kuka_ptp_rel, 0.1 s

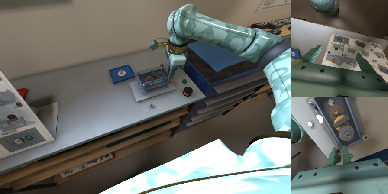R joints 86 55 -70 112 128 -124 -156, 474 -264 927, 0 0 -100, 96 -27 0, 17. L joints 147 68 -108 115 164 -132 95, 402 337 1106, 0 -1 -100, 1 100 -1, 110. Torso joints 255. Base. Head -21 55. Camera 169 -26 1278, 53 -20 -82, -36 -93 0

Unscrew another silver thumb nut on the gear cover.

R: PTP_REL {A1 0.04, A2 0.05, A3 -0.02, A4 0.19, A5 0.04, A6 -0.02, A7 0.02}
R: GRIP(8.7)
L: PTP_REL {A1 0.06, A2 0.06, A3 -0.01, A4 0.06, A5 0.04, A6 -0.04, A7 0.04}
